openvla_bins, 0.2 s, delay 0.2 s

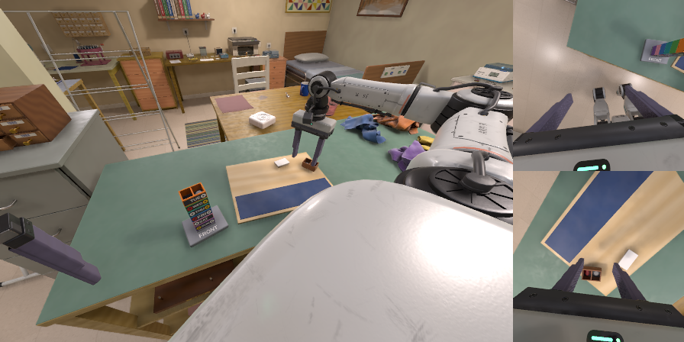R 182 -50 651, 0 73 68, -77 -43 46, 70. L -280 179 201, 0 73 69, 66 -51 54, 128. Base. Head -48 43. Camera 494, 0 -73 -68

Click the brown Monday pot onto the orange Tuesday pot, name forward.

134 128 133 128 128 126 139 128 128 128 128 128 128 255 128 128 128 128 128
